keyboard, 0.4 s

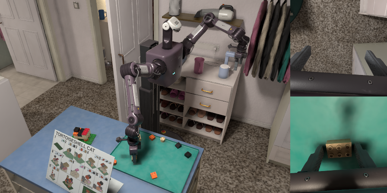R -98 1171 1039, 1 100 0, -4 0 100, 62. L 691 898 1687, 0 100 0, 57 0 82, 110. Base. Camera 2036, -2 57 82, 100 3 0

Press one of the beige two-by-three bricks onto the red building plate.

R> a1 x51
